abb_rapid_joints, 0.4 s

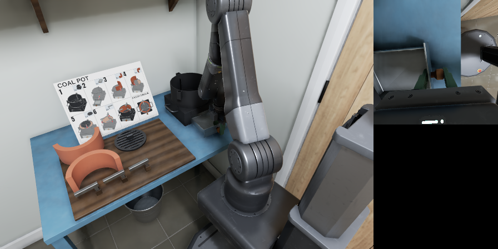R joints 21 41 111 0 29 76, 381 -190 795, -1 1 -100, -99 13 1, 37. Torso joints 421. Base. Camera -175 407 1473, 63 -46 -62, -61 -79 -3
MoveAbsJ [20.6,40.7,111.1,0.4,28.6,76.5], vmax, fine, tool0;
g_MoveTo 36.5;
Set_torso [420.8];
Set_base [0.0,0.0,0.0];

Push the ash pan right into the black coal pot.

MoveAbsJ [20.2,44.0,102.1,1.3,33.9,73.7], vmax, fine, tool0;
g_MoveTo 26.5;
Set_base [-0.1,0.0,0.0];
